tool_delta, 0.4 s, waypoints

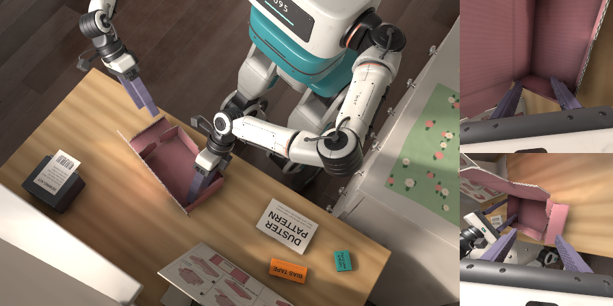R -203 1178 633, 42 76 -49, -50 65 58, 90. L -58 1278 425, -32 85 -42, 46 52 71, 68. Base. Camera 1338, 2 92 39, 100 -2 0

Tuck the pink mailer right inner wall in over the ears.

R500550556499501501500 L496509514494498499499 B500500500
